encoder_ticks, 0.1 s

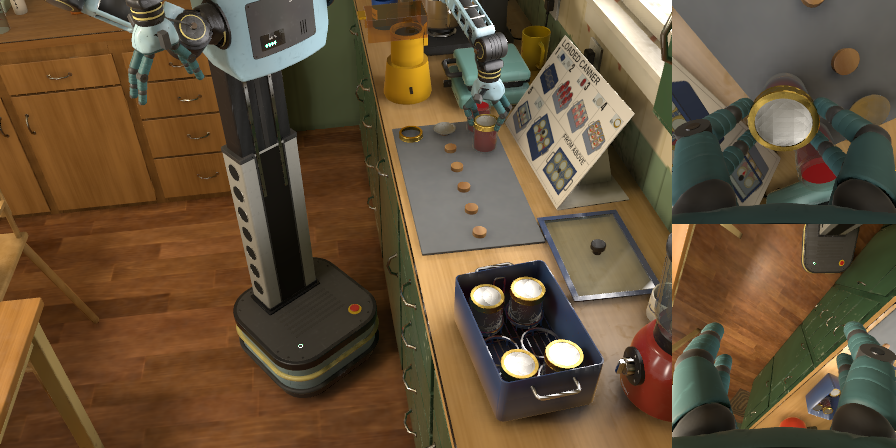R joints 40 134 -13 119 -44 101 102, 260 -398 1409, 0 0 -100, 0 100 0, 112, tips 19 -66 131, 19 66 131, -19 66 131, -19 -66 131. L joints 44 77 -67 96 -103 69 -140, 415 424 1007, 1 0 -100, -94 -34 -1, 56, tips 20 35 130, 19 -37 131, -19 -36 130, -19 34 131. Torso joints 905. Base. Camera 1480 -903 2081, -62 45 -65, 64 77 -8
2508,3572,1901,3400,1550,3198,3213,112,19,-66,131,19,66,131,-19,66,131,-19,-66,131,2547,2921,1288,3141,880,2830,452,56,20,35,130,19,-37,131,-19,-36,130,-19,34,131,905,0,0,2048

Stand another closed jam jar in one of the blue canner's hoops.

2502,3572,1907,3398,1552,3199,3215,112,19,-66,131,19,66,131,-19,66,131,-19,-66,131,2546,2920,1291,3142,877,2832,514,41,19,13,125,19,-1,121,-19,-2,121,-19,2,121,904,0,0,2048
